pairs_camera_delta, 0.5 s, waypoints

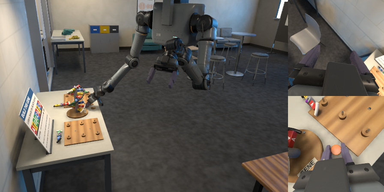R -497 80 1866, -66 57 48, 32 -37 88, 31. L 69 -61 953, -37 86 -36, -89 -21 40, 94. Base. Camera 854, 4 -91 -40

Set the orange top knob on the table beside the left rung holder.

R: position x=+1 y=-30 z=-12 rotation rx=+0.0 ry=+0.1 rz=-0.1 grip=-10 | L: position x=+0 y=+0 z=+0 | base forward=+0 left=+0 turn_left=+0.0
